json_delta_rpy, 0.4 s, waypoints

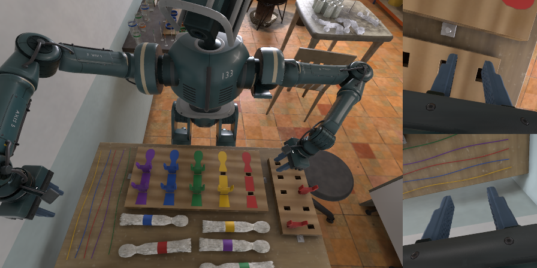R 515 -405 221, -1 0 -100, 100 0 -1, 46. L 292 301 45, 1 -34 -94, -100 -1 0, 34. Base. Camera 650 -20 771, -56 0 -83, -3 100 2

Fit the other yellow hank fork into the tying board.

{"right": {"position": {"x": 0.1, "y": 0.0, "z": 0.0}}, "left": {"position": {"x": -26.8, "y": 86.4, "z": -16.9}, "rotation": {"roll": 0.2, "pitch": 0.2, "yaw": 0.0}}, "base": {"forward": -0.1, "left": 0.1, "turn_left": 0.0}}
